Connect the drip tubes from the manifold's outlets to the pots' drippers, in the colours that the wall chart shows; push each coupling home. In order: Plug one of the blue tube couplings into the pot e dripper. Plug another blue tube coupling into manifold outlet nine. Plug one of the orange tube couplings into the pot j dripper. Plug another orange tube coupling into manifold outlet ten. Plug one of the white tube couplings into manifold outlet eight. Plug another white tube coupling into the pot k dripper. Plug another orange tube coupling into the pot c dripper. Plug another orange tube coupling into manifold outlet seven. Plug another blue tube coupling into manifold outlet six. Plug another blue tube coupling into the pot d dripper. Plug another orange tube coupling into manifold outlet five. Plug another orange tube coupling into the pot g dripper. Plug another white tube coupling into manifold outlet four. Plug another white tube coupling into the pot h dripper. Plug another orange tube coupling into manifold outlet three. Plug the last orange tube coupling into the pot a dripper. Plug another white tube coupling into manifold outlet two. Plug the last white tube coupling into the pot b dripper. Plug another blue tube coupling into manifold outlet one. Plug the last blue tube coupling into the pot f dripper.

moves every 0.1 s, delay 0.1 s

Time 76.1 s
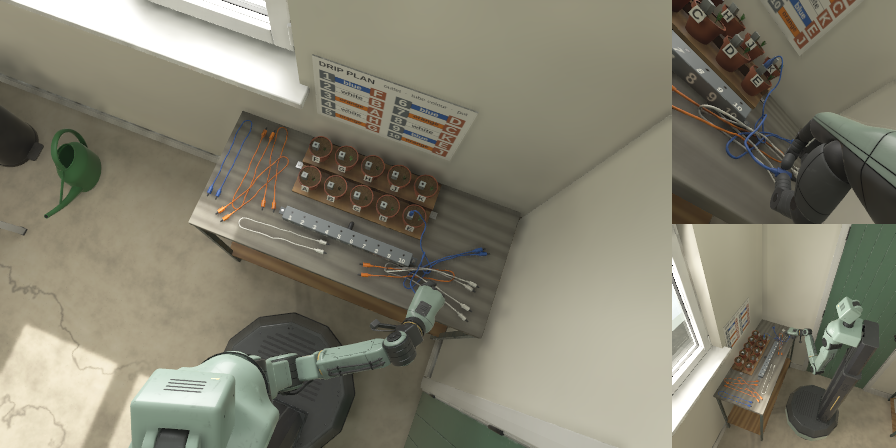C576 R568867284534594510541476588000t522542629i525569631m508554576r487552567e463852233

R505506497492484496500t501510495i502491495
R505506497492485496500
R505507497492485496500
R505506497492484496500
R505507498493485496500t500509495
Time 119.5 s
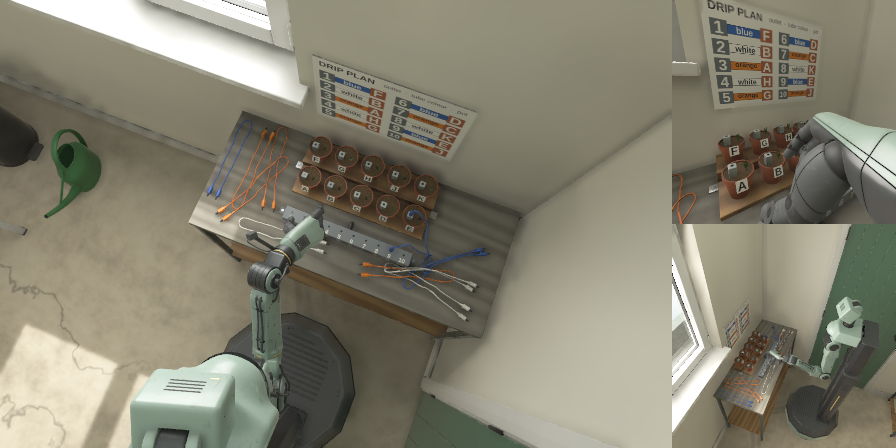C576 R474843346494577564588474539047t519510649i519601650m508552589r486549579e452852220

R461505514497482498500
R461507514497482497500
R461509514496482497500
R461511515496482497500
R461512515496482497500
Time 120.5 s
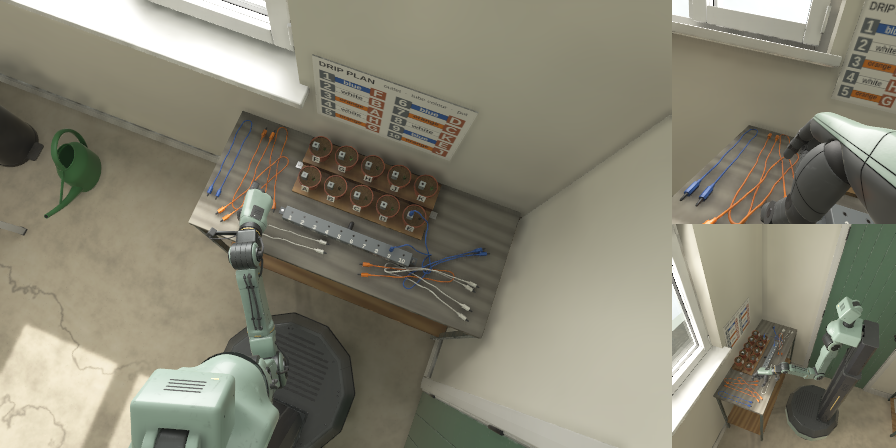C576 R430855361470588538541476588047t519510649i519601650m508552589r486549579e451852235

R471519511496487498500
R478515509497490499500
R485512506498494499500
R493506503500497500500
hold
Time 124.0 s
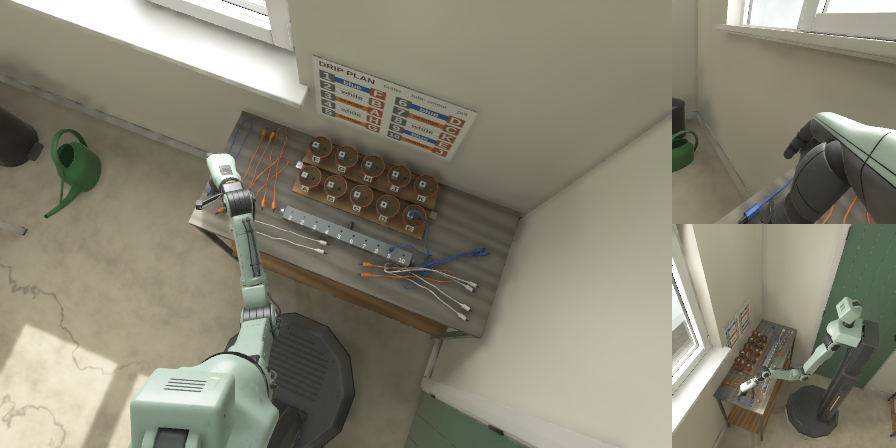C576 R400862384460591512483480596048t520510649i519601650m508552589r486549579e445845268

R496507505
R499503501500499501500
hold
hold
hold
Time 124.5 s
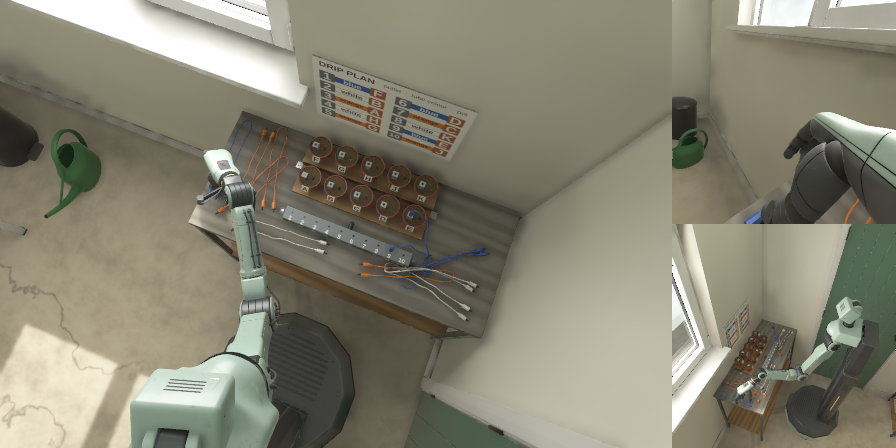C576 R397865387459591509478480596047t519511649i519601650m508552589r486549579e445844272

hold
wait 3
R501506499
R500513499
R500516499
R500515500
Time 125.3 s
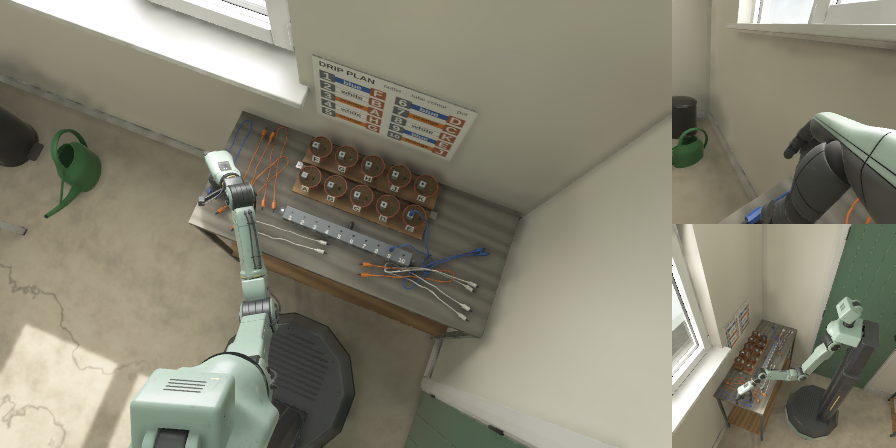C576 R397869386459591509478480596047t519511649i519601650m508552589r486549579e445844271

R500512500
R500508499500501499500
R503504499
R505502498
R509502497t500499499
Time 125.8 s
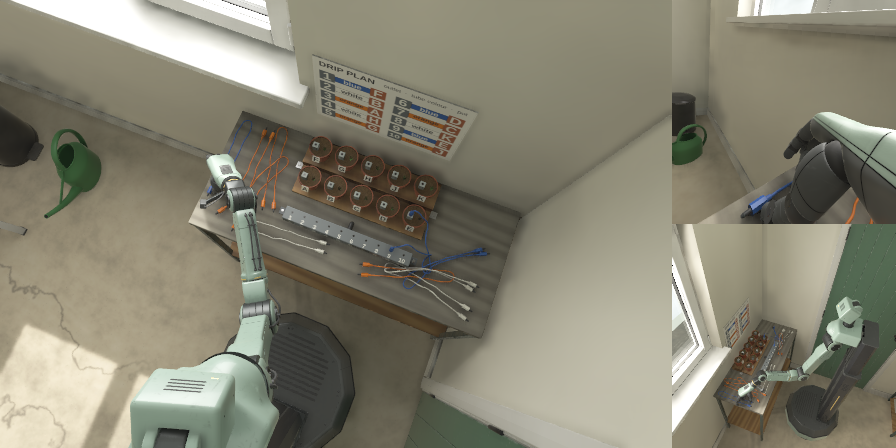C576 R398874386460591510479481596047t520511649i519601650m508552589r486549579e445845270

R512502495
R516501494
R518501493t498498500
R518501492
R518501492t497498500
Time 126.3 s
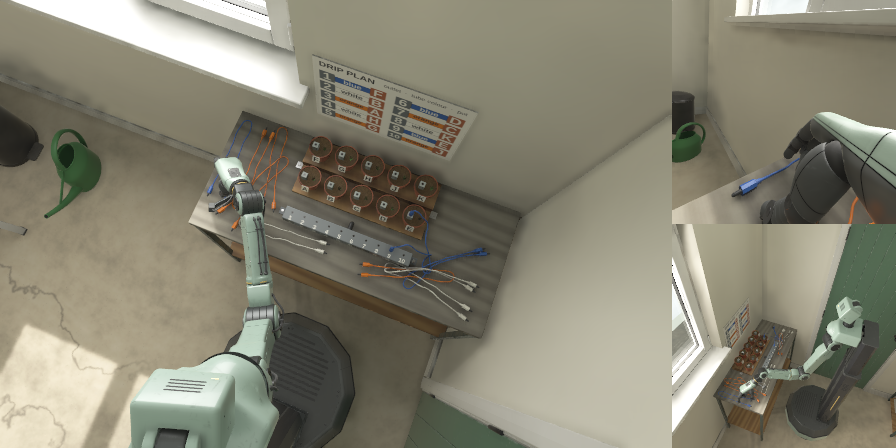C576 R406874383460591510479481596046t521512648i519601650m508552589r486549579e448846265

R518501493
R518501493t497497500
R515501494
R512500495t498498499i500498497
R505493498t499504494i500495491
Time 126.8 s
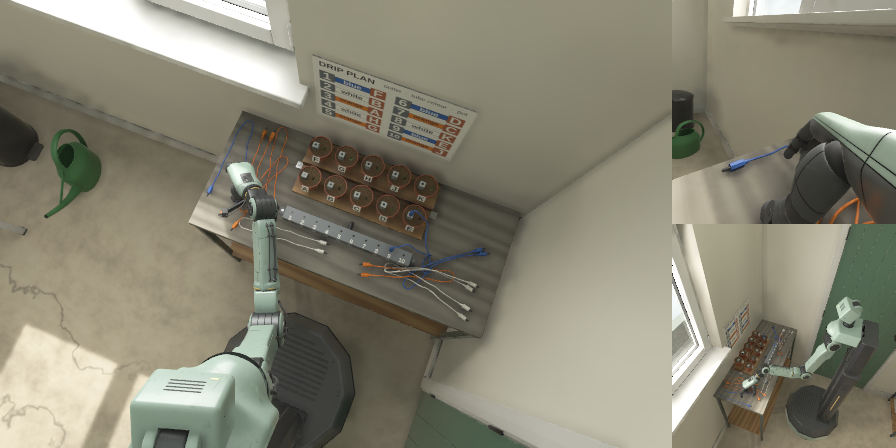C576 R414874380460591510479480596047t520511649i519601650m508552589r486549579e451848262

R499484500500499500500t501509486i501492486
R496475498499494500500t503511482i503492484
R495472492497489499500t503509486i503491489
R494475489495486498500t502508493i502491495
R494483487494484497500t500507498i501490499
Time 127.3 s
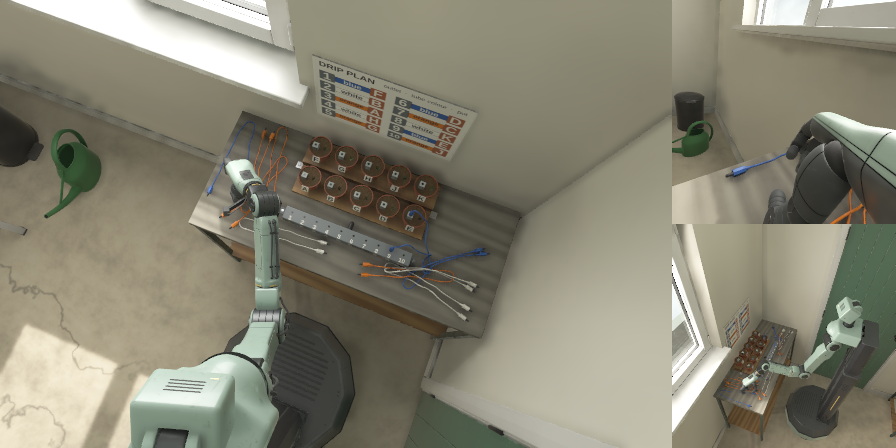C576 R414863376460592503469483593027t522524630i522588631m508552589r486549579e451845268

R494494485494483497500t500508499i501495500
R495505483493484497500t500506500i501496500
R496515483493486497500t500502500i500498500
R497520486494488498500
R497520489495491498500t500501500
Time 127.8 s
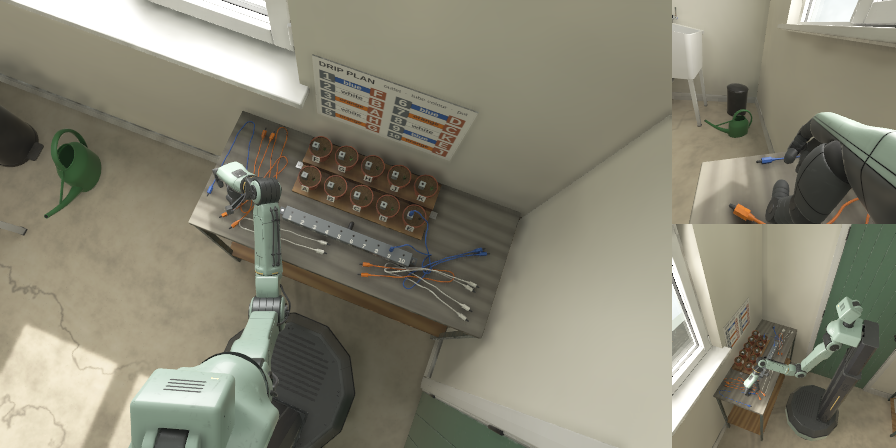C576 R412864368467593484445495583014t522532629i524580630m508552589r486549579e452843274

R498515493497495498500t500500499i500498499
R499508496499497499500t501504498i501494498m500500497r500500498
R500503498t500501500i500499500m500500501r500500501
Rt500503500i500498500m501500500r500500499
Rt500500501i500503501m500500502r500500501
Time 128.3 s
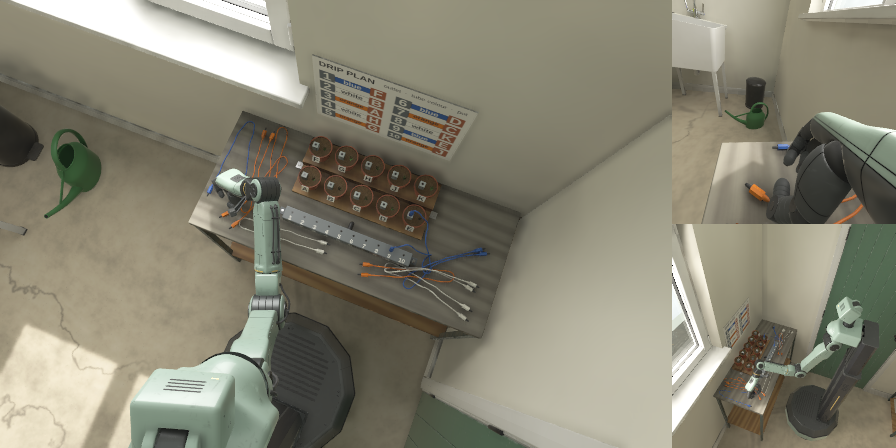C576 R411870364471593477437500577011t523534628i524576630m508552588r486548579e451843274

R500499500
R500496497500502499500r500500501
R500492494501504498500
R500488490503506497500
R499485489503507496500
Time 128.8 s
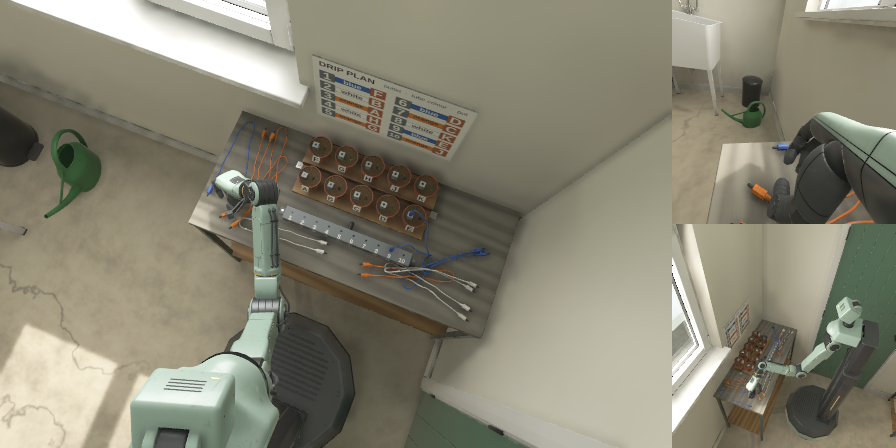C576 R411868362472594479440500580012t522534629i524579630m508552590r486549580e451844272

R499486488503507495500
R499487489502507496500
R500490491502505497500
R500492494501503498500
R500496497500502499500
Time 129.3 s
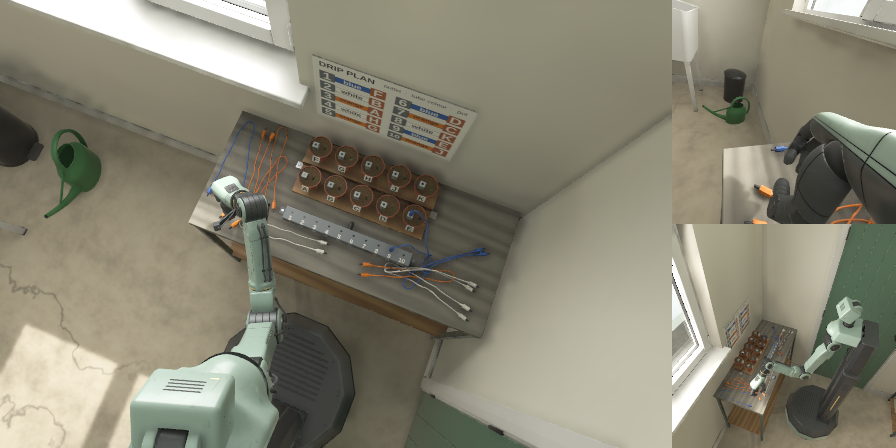C576 R411861357477597487450500587012t523534629i524579630m508552590r486549580e449847265

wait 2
R500500500
hold
Rt500496505i498505507
Rt500484516i496519517
Rt499470520i496535518
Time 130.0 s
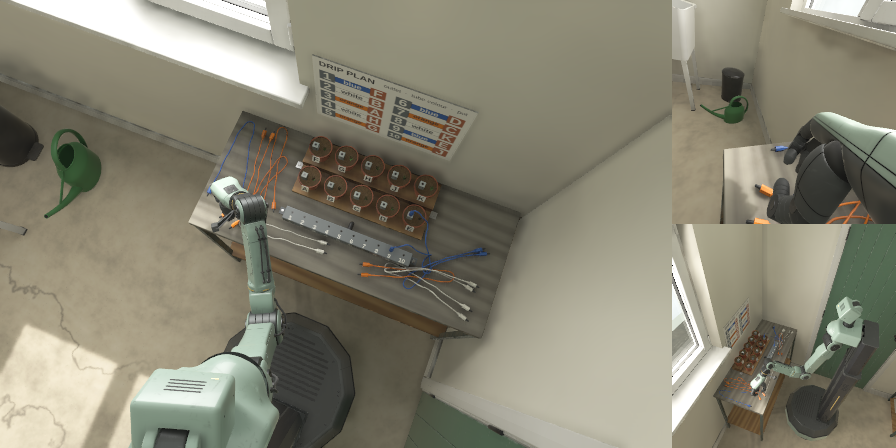C576 R411861356477597487451500587013t523534630i523580632m508552590r486549580e449847264

Rt500463514i498535510
Rt499470504i500526501
Rt498484498
Rt497492498
Rt498496499
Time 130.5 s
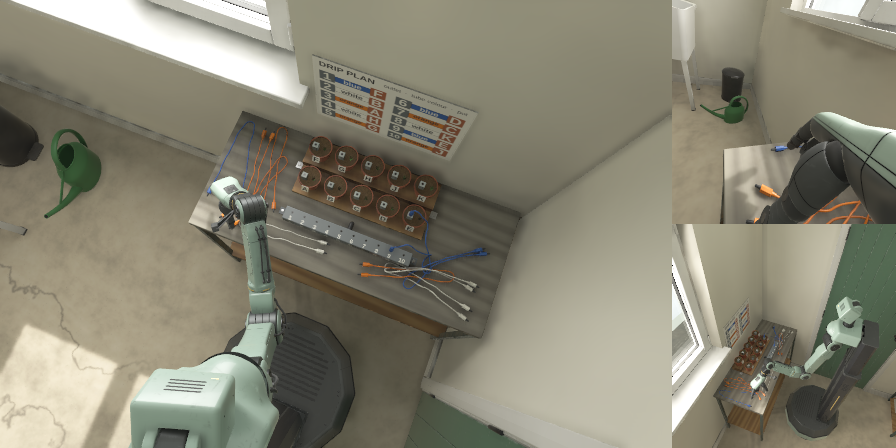C576 R411861356477597487451500587079t521490648i520625648m508552590r486549580e449847264

hold
hold
Rt500502501i500493502
Rt500505502i500490502
Rt500508501i500488501
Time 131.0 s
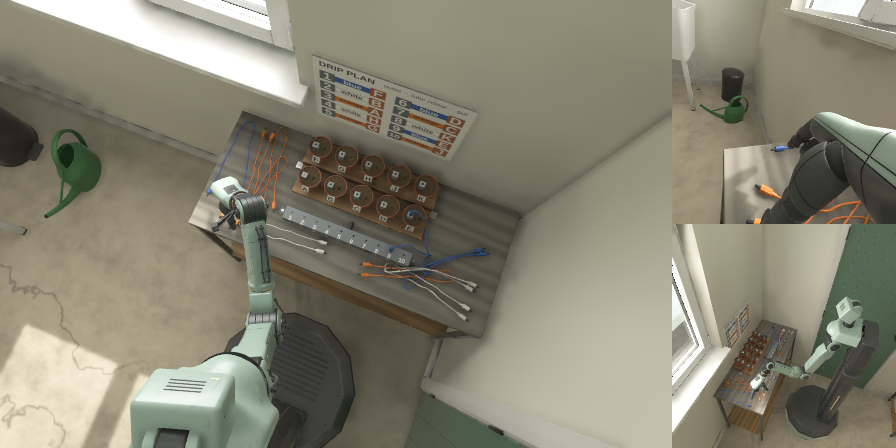C576 R411861356477597487451500587082t519487648i520624649m508552590r486549580e449847264

Rt500510501i500489500
Rt500510500i500490499
Ri500490500
Rt500505499i500490500
Rt500503498i500489500
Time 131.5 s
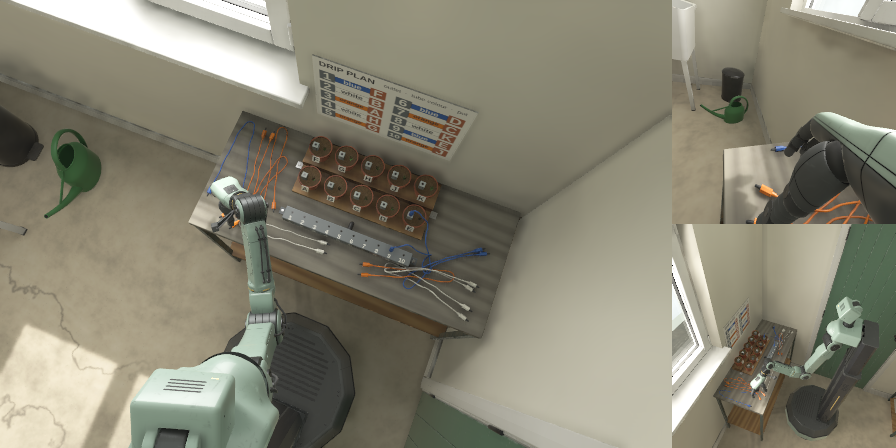C576 R411861356477597487451500587058t520501650i520605650m508552590r486549580e449847264

Rt500506499i500489500
Rt500509500i500489500
Rt500510500i500489500
Rt500511500i501489500
Rt500511500i501489500
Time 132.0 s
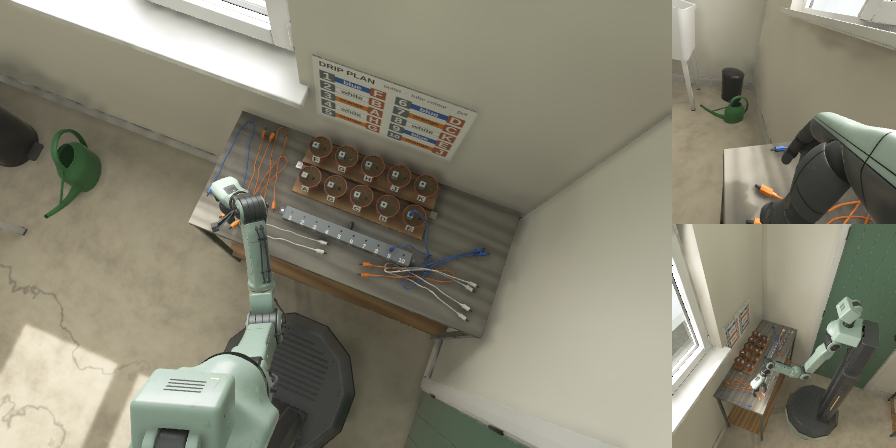C576 R411861356477597487451500587040t520511649i520588650m508552589r486549580e449847264

Rt500511500i500495500
Rt500511500i500495500
Rt500511500
Rt500511500
Rt500503499i501494499
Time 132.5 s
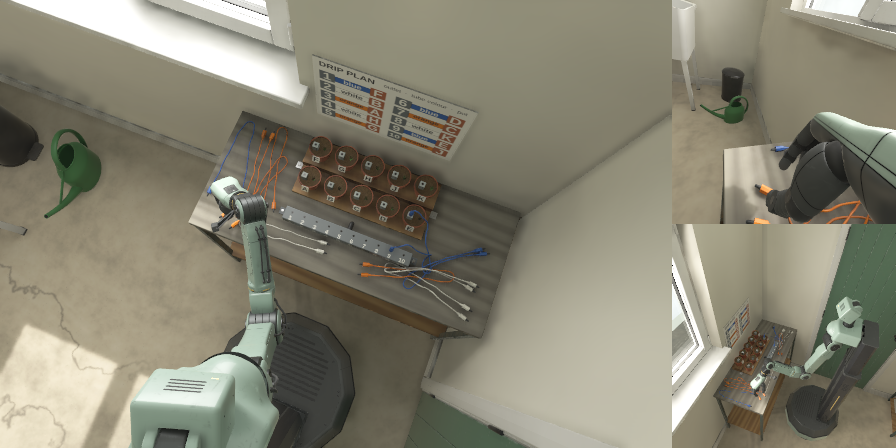C576 R411861356477597487451500587018t520527649i521577650m508552589r486549580e449847264

Rt501514496i502483495m500500497r500500497
Rt500501500i500501500m500501500r500500501
Rt500501501m500500501r500500501
Rt500499501i500504501m500500501r500500501
Rt501512497i502488496m500500497r500500497
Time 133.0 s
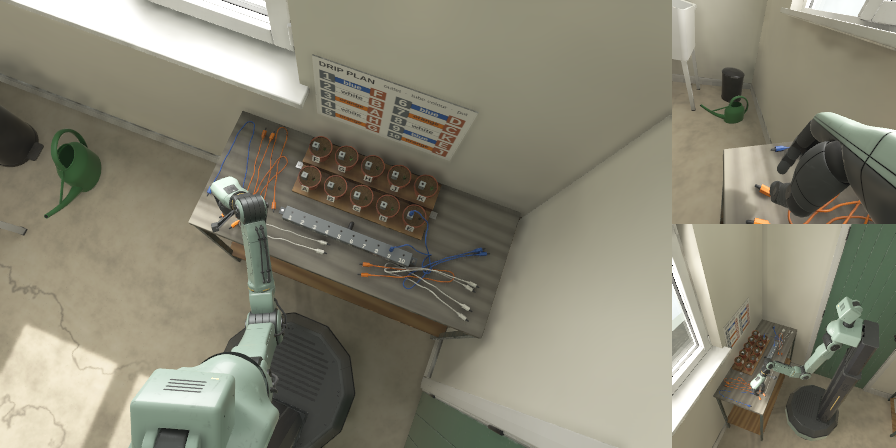C576 R411861356477597487451500587007t520536648i521573649m508553589r486548580e449847264

Rt500500501i499502501m500500501r500499500
Rt499497501m500500501r500500501
hold
hold
R499506499
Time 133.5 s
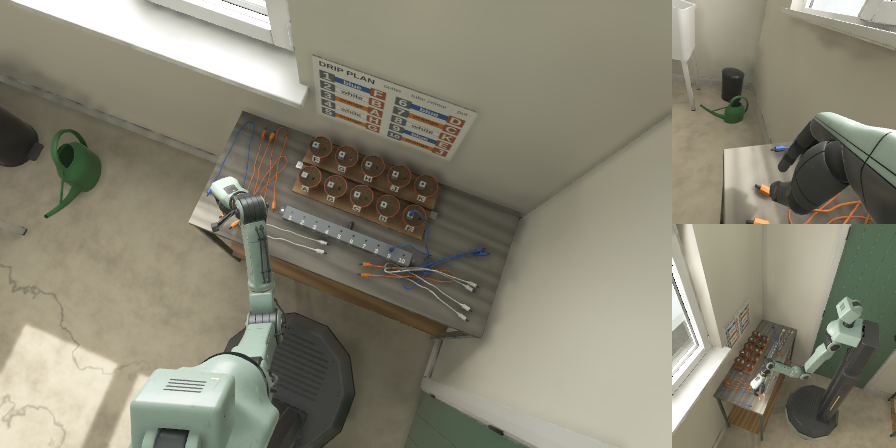C576 R411861356477597487451500587008t519537648i521575650m508552590r486548580e449847264

R498514499
R497521498
R496524498
R497521498
R499515499
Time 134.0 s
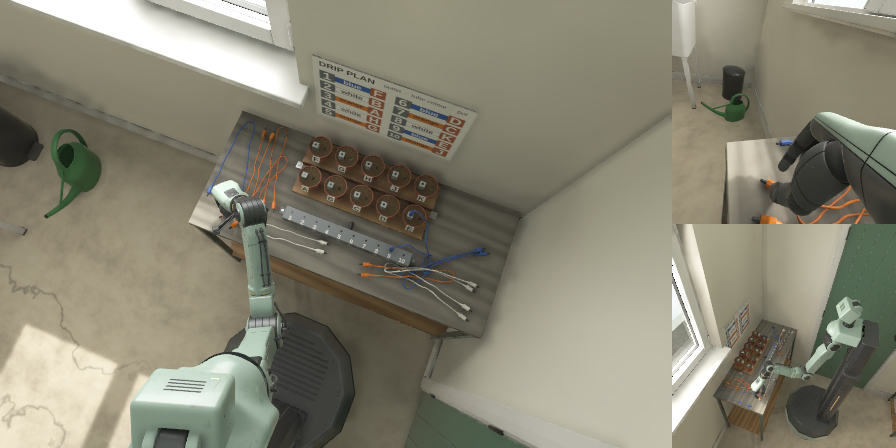C576 R410869356478597487451500587009t519536648i521576650m508552590r486548580e449848260

R500513500
R500511500
R500508500
R500506500
R500503500
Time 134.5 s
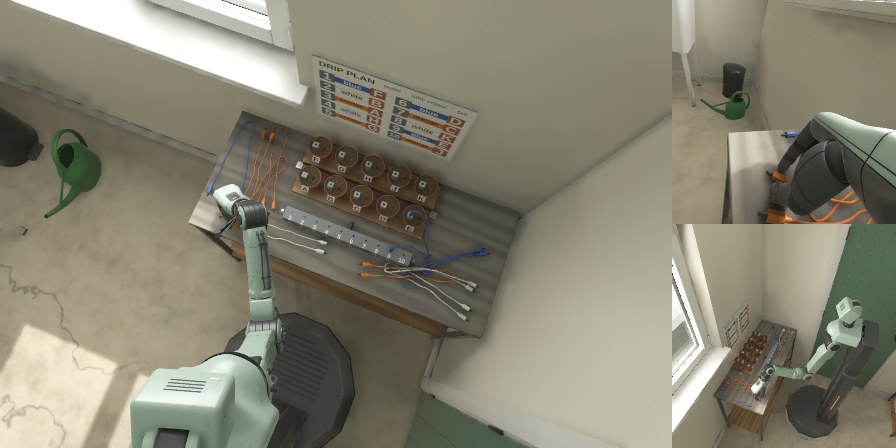C576 R409876356477597487451500587009t519536648i521575650m508552590r486548580e449849258

hold
R500503500t500501501i500497500
Rt500505500i501494500
Ri501494500
Rt500506500i501494500
Rt500506500i501494500
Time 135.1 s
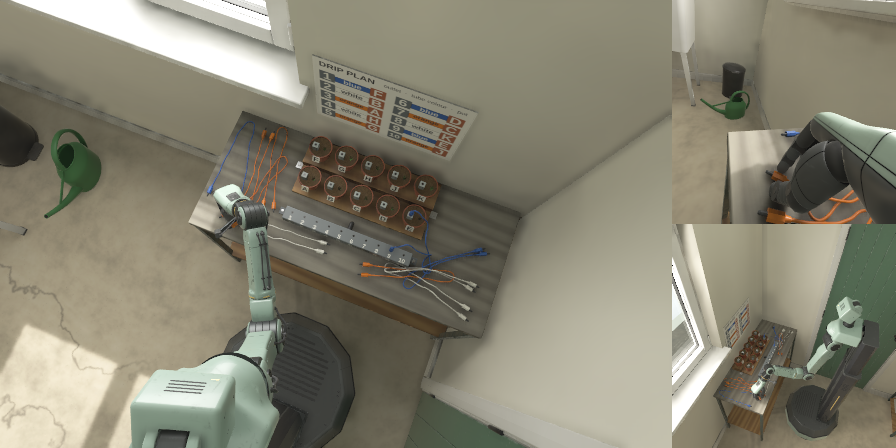C576 R410876355478597487451500587005t520537649i521571651m508552590r486548580e449849258

Rt500507500i501494500
Rt500509499i501494500
Rt500507498i500496499
Rt500510497i501493497m500500497r500500497
Rt500511496i501492496m500500496r500500496
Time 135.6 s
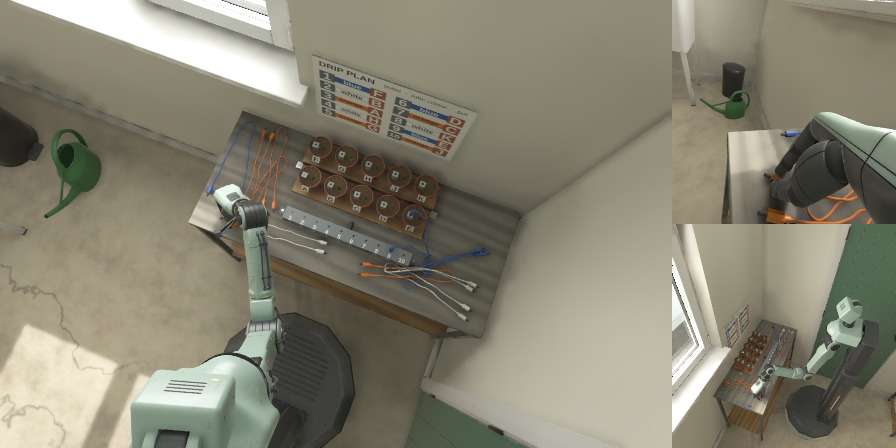C576 R409876356478597487451500587001t520539650i522565651m508552589r486549580e449849258

R500503499i501494497
R500498499m500500496r500500497
R500491500m500500496r500500497
R501482502t501509498i501492498m500500496r500500497
R503476502t501506499i501495499m500500496r500501497
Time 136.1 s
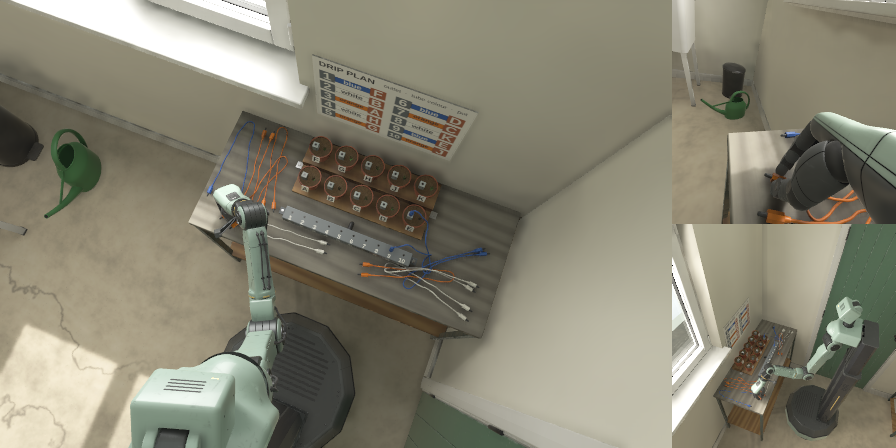C576 R409874355478597487451500587000t519541649i522566651m508553583r486549575e449849258

R504474502t501505499i501494498
R503475502m500500499r500501499
R502479502m500500501
R502485501
R502492500
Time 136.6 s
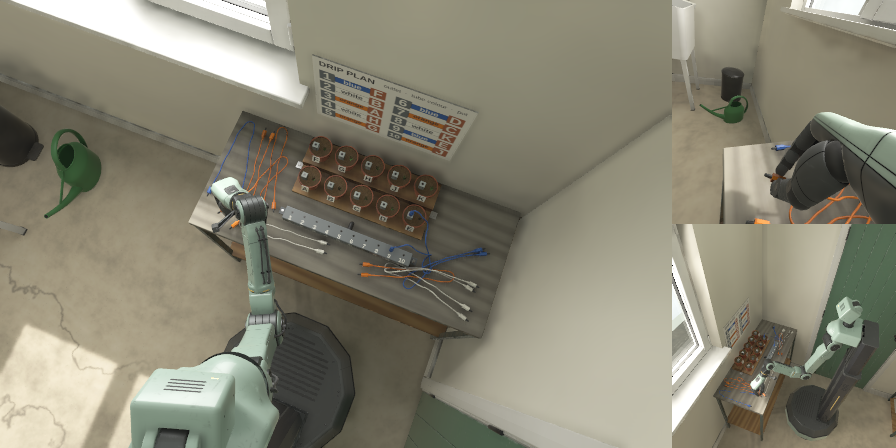C576 R411861357477597488451500587000t519540649i522567651m508553580r486550572e449847264

hold
hold
Rm500500501r500500501
R499500501
R499500502500503500500
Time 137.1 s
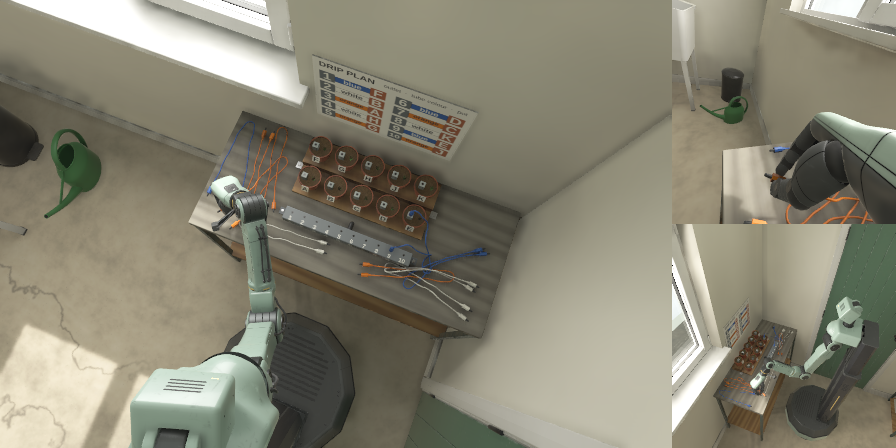C576 R411859357477597487451500587000t519540649i522567651m508553581r486550572e449847265

R499501504500507500500
R499502506499510500500
R499502508499513499500
R498502510499515499500
R497503510499517499500
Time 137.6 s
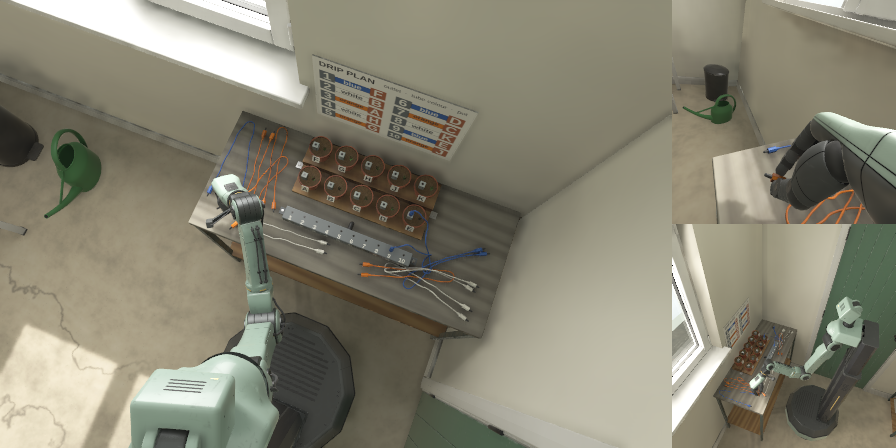C576 R411860360476597490467502595001t519540649i522567651m508553582r486550573e448847264

R498503510499517499500t502507498
R498503511499517499500t502508498i501493498m500500499r500500499
R499503511499517499500i501492498m500500498
R499503511500517499500t502509498i501491497m500501497r500501498
R499503510500518500500m500501497r500501497
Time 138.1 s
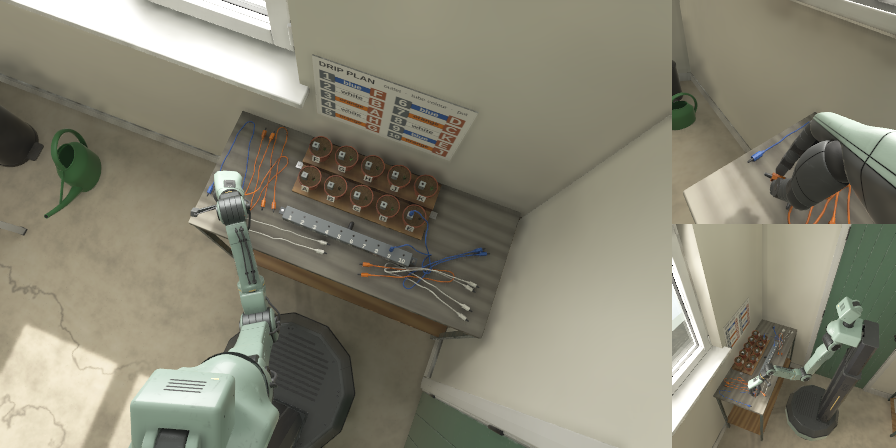C576 R410862366475597495497505600000t520540649i522567651m508553581r486550572e445847264

R499503510499518500500m500501497
R500503510499517499500t501510497r500501497
R501503511500517499500m500500498
R500503511500517499500
R501504510500517499500
